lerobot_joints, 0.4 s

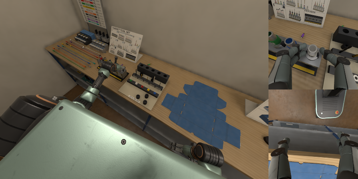R joints -36 10 135 8 -98 -83, 226 -258 47, 1 0 -100, 1 100 0, 126, tips 0 -75 146, 12 74 147, -12 74 147. L joints 12 26 89 20 -51 97, 655 414 145, 76 8 -64, 11 -99 0, 35, tips 0 26 146, 12 -25 146, -12 -27 147. Torso joints 869. Base. Head 24 57. Camera 116 29 738, 50 23 -84, 41 -91 0
{"right_j1.pos": -36.1, "right_j2.pos": 10.1, "right_j3.pos": 134.8, "right_j4.pos": 8.2, "right_j5.pos": -97.7, "right_j6.pos": -82.6, "right_grip.pos": 100, "right_thumb_x.pos": 0.0, "right_thumb_y.pos": -74.9, "right_thumb_z.pos": 145.6, "right_index_x.pos": 11.5, "right_index_y.pos": 73.8, "right_index_z.pos": 146.7, "right_middle_x.pos": -11.5, "right_middle_y.pos": 73.8, "right_middle_z.pos": 146.7, "left_j1.pos": 12.3, "left_j2.pos": 25.9, "left_j3.pos": 88.6, "left_j4.pos": 20.2, "left_j5.pos": -51.2, "left_j6.pos": 97.4, "left_grip.pos": 28, "left_thumb_x.pos": 0.0, "left_thumb_y.pos": 26.0, "left_thumb_z.pos": 145.8, "left_index_x.pos": 11.5, "left_index_y.pos": -25.4, "left_index_z.pos": 146.4, "left_middle_x.pos": -11.5, "left_middle_y.pos": -27.3, "left_middle_z.pos": 147.0, "t1.pos": 868.8, "forward.pos": 0.0, "left.pos": 0.0, "turn_left.pos": 0.0, "pan.pos": 24.3, "tilt.pos": 56.7}

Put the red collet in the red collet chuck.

{"right_j1.pos": -36.1, "right_j2.pos": 10.1, "right_j3.pos": 134.9, "right_j4.pos": 8.2, "right_j5.pos": -97.7, "right_j6.pos": -82.6, "right_grip.pos": 100, "right_thumb_x.pos": 0.0, "right_thumb_y.pos": -74.9, "right_thumb_z.pos": 145.6, "right_index_x.pos": 11.5, "right_index_y.pos": 73.6, "right_index_z.pos": 146.8, "right_middle_x.pos": -11.5, "right_middle_y.pos": 73.6, "right_middle_z.pos": 146.8, "left_j1.pos": 12.3, "left_j2.pos": 26.5, "left_j3.pos": 90.1, "left_j4.pos": 20.5, "left_j5.pos": -52.8, "left_j6.pos": 98.1, "left_grip.pos": 29, "left_thumb_x.pos": 0.0, "left_thumb_y.pos": 28.1, "left_thumb_z.pos": 145.7, "left_index_x.pos": 11.5, "left_index_y.pos": -26.4, "left_index_z.pos": 146.4, "left_middle_x.pos": -11.5, "left_middle_y.pos": -26.4, "left_middle_z.pos": 147.0, "t1.pos": 868.8, "forward.pos": 0.0, "left.pos": 0.0, "turn_left.pos": 0.0, "pan.pos": 24.2, "tilt.pos": 56.7}
